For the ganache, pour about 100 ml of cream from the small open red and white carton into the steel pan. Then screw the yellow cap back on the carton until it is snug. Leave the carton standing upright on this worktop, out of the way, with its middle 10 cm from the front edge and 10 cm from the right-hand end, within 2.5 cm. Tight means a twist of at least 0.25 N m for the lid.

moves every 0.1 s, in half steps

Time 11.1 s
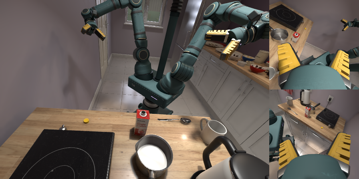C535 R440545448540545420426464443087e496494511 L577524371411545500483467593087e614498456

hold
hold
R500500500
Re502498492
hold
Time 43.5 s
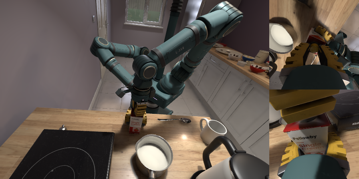C535 R511613343496531405400500504052e452556431 L511591344500600500475500597022e579503377

hold
hold
hold
hold
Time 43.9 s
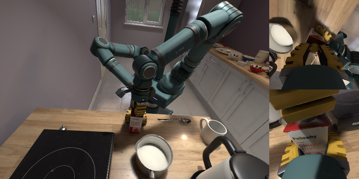C535 R511613343496531405400500504052e452556431 L511591344500600500475500597022e579503377

hold
L500502500500528500500
L500502500500558500500
L501502498500586500500
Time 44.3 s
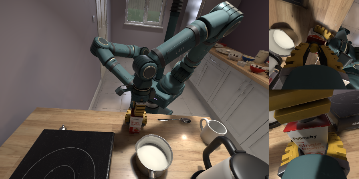C535 R511613343496531405400500504052e452556431 L511591344500600500494500600022e579503377

L500504500500602500500
L500504500500612500500e511512483
L498504499501616498490
L499504497501612498500
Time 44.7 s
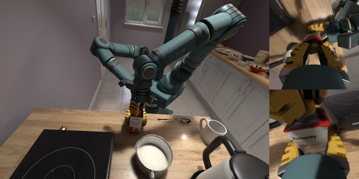C535 R511613343496531405400500504052e452556431 L511591344500600500565500576022e581505374

L498504499500616500500
L500504500500614500500
L500504500500616500491e512514481
L498504499500616500491
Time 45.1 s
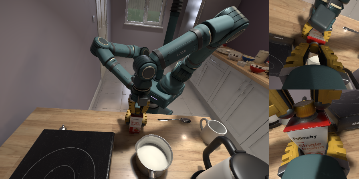C535 R511613343496531405400500504052e452556431 L511591344500600500600500504021e583507372

L498504499500614500492
L500504500498616499500
L500504500498616499500
L500504500500616500500e511518479
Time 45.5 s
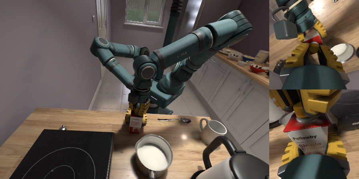C535 R511613343496531405400500504052e452556431 L511591344500600500571500430020e585509369

L498504499500616500500
L500504500500614500500
L499504502498612499500e511520479
L500504500500614500500
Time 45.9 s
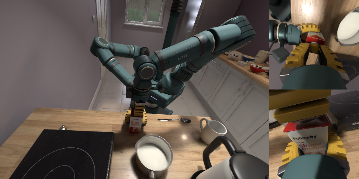C535 R511613343496531405400500504052e452556431 L511591344500600500497500400020e588513365

L500504500500614500500
L500504500500608500500
L499504502500600500500e512524477
L500504500500590500500
